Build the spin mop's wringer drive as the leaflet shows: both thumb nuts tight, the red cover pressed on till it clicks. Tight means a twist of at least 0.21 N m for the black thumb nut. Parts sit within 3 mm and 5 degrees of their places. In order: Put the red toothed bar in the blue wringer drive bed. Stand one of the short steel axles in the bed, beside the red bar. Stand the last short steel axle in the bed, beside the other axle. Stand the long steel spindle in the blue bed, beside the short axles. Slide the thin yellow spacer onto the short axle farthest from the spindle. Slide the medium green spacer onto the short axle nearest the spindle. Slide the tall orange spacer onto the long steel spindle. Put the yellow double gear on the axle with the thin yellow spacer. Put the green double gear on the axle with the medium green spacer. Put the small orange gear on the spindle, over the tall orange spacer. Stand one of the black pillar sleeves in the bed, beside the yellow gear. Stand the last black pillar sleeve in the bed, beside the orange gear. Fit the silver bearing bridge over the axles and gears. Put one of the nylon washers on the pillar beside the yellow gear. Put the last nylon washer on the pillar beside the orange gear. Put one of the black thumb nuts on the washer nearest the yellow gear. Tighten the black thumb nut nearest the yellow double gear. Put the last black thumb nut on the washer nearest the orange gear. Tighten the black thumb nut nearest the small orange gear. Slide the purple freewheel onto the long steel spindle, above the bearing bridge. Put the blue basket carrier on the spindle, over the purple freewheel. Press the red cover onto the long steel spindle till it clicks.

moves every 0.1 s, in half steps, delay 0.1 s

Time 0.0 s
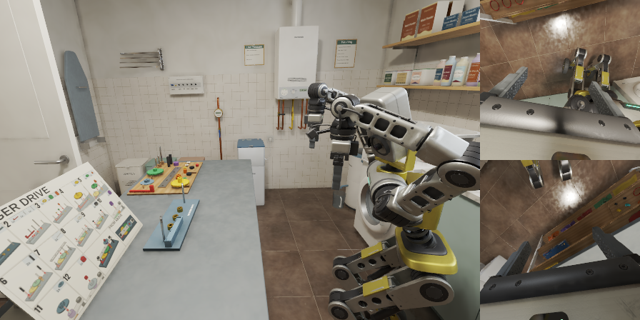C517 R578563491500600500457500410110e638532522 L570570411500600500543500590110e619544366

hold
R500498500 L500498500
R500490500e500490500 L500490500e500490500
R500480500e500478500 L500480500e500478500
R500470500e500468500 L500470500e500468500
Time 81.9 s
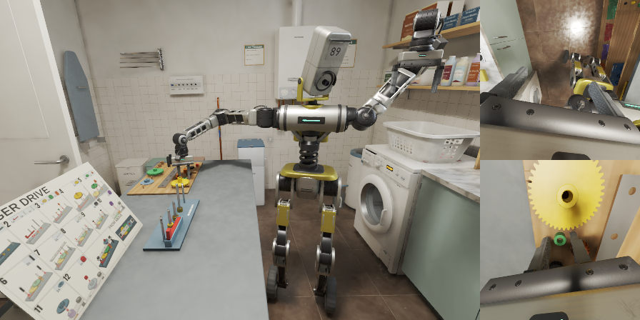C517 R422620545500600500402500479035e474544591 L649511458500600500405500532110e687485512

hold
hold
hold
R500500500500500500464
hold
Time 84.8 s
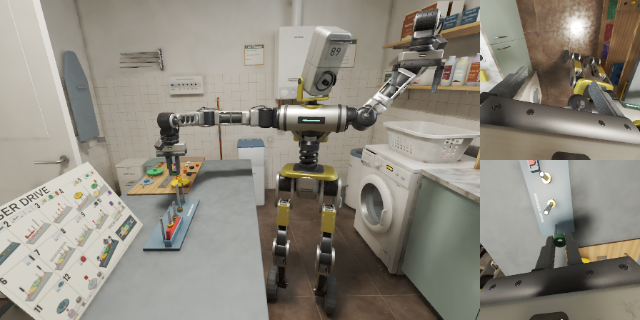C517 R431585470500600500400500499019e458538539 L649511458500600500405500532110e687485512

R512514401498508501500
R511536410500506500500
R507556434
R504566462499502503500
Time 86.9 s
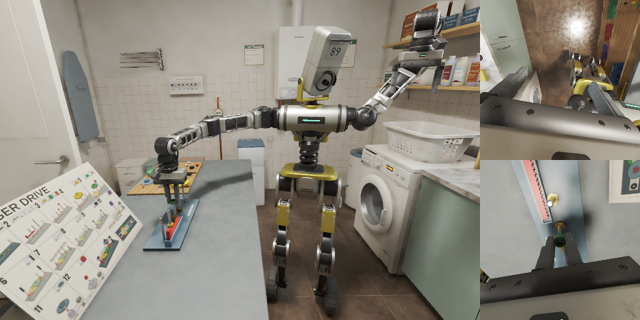C517 R434603447500600500400500505019e466544511 L649511458500600500405500532110e687485512

R500560500
R500554500
R500538500
R500518500
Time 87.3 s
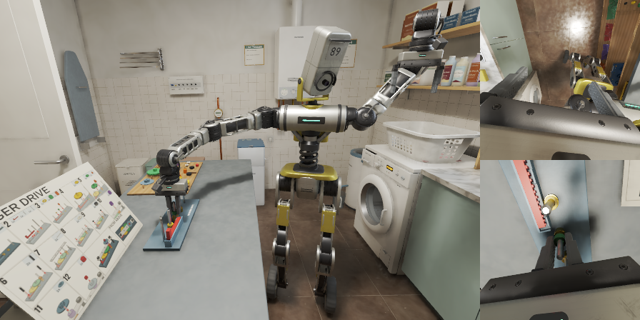C517 R434615447500600500400500505019e467549510 L649511458500600500405500532110e687485512

R500506500
hold
hold
hold
R500500500500500500516
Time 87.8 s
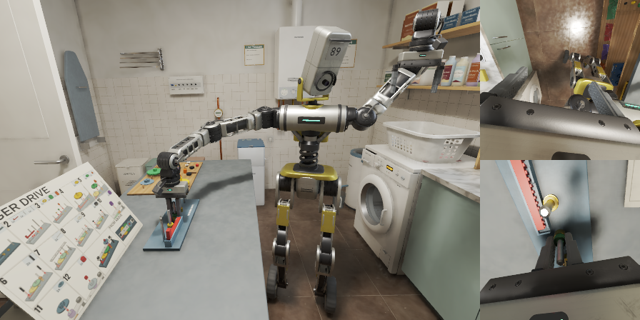C517 R434616447500600500400500505019e467550510 L649511458500600500405500532110e687485512

hold
hold
hold
R500476500
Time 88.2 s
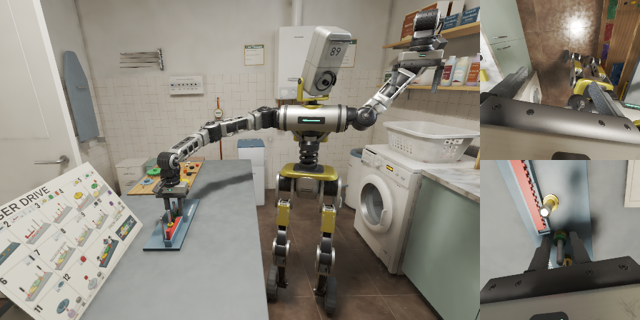C517 R434616447500600500400500505035e467550510 L649511458500600500405500532110e687485512

R500434500
R499400503
R498392508
R496404527499500498500
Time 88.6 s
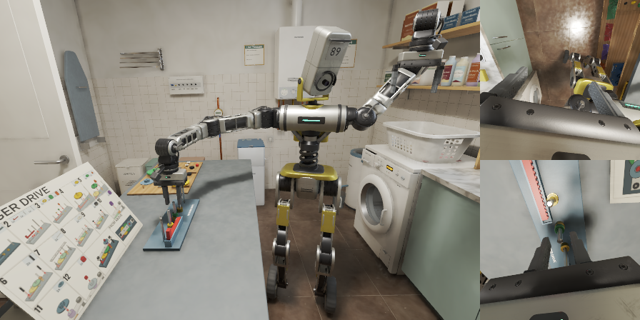C517 R434601447499600500400499505035e465545512 L649511458500600500405500532110e687485512

R493424555496500498500
R488448581494500499500
R487474597493500500500
R485492602493500500500
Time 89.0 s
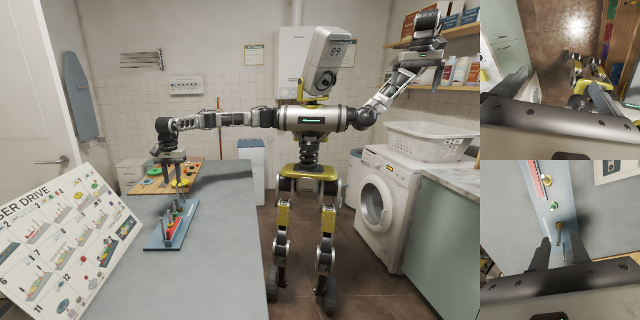C517 R432586460500600496400500505035e460539525 L649511458500600500405500532110e687485512

R486502604494500499500
R486502604494500499500
R485500605493500500500
R485500605493500500500
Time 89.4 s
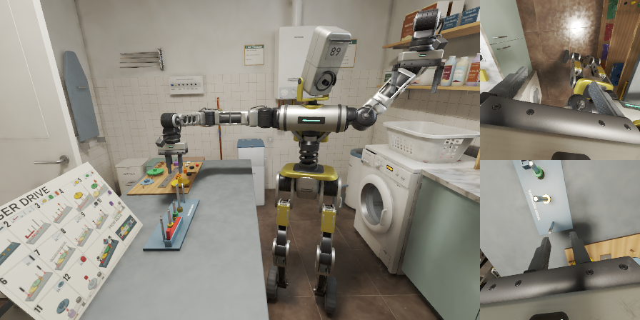C517 R429586483499600491400500505035e458540550 L649511458500600500405500532110e687485512

R486502604494500499500
R486500604493500500500
R486500604493500500500e535508587 Le500500500
R485500605493500500500
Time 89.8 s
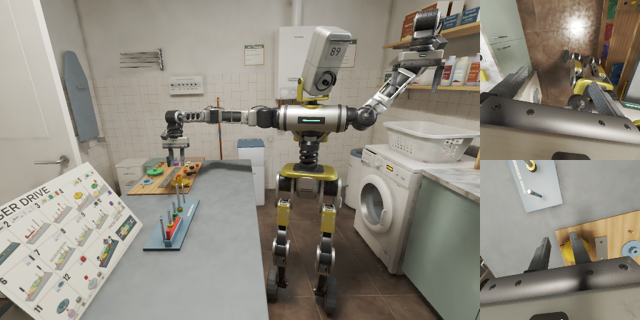C517 R426586505499599485400499505035e463540572 L649511458500600500405500532110e687485512

R485500602493500500500
R485500605494500499500
R486500604494500499500e541508557
R486500604493500500500e544514553
